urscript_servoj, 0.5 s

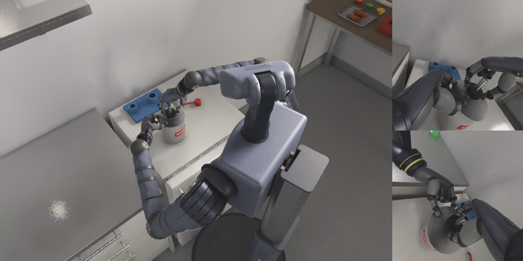R joints 57 49 -64 117 50 -68 38, 520 -142 174, 1 2 -100, 90 44 1, 37, tips 18 21 124, 24 73 125, 6 72 124, -10 43 56, -22 42 51. L joints 25 12 -36 93 61 -43 36, 531 -93 152, -19 -88 -43, -98 22 -2, 18, tips 18 -24 124, 16 -70 125, 6 -44 72, -10 -41 64, -21 -39 58. Torso joints 789. Base. Camera -149 509 1220, 39 -48 -79, -80 -60 -3
servoj([1.0029, 0.8631, -1.1178, 2.0375, 0.8703, -1.1862, 0.6649]) # right
rq_move(157) # right
set_thumb([0.018, 0.021, 0.124]) # right
set_index([0.024, 0.073, 0.125]) # right
set_middle([0.006, 0.072, 0.124]) # right
set_ring([-0.010, 0.043, 0.056]) # right
set_little([-0.022, 0.042, 0.051]) # right
servoj([0.4338, 0.2158, -0.6218, 1.6268, 1.0572, -0.7560, 0.6335]) # left
rq_move(208) # left
set_thumb([0.018, -0.024, 0.124]) # left
set_index([0.016, -0.070, 0.125]) # left
set_middle([0.006, -0.044, 0.072]) # left
set_ring([-0.010, -0.041, 0.064]) # left
set_little([-0.021, -0.039, 0.058]) # left
set_torso([0.789])
set_base([0.000, 0.000, 0.0000])

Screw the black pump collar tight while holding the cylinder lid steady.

servoj([1.0014, 0.8602, -1.1189, 2.0356, 0.8637, -1.1882, 0.6726]) # right
rq_move(104) # right
set_thumb([0.016, 0.010, 0.124]) # right
set_index([0.024, 0.083, 0.125]) # right
set_middle([0.006, 0.082, 0.125]) # right
set_ring([-0.010, 0.041, 0.060]) # right
set_little([-0.021, 0.040, 0.054]) # right
servoj([0.4342, 0.2153, -0.6235, 1.6209, 1.0542, -0.7571, 0.6323]) # left
rq_move(202) # left
set_thumb([0.015, -0.023, 0.124]) # left
set_index([0.015, -0.071, 0.125]) # left
set_ring([-0.010, -0.041, 0.063]) # left
set_little([-0.021, -0.039, 0.057]) # left
set_base([0.000, 0.000, 0.0005])
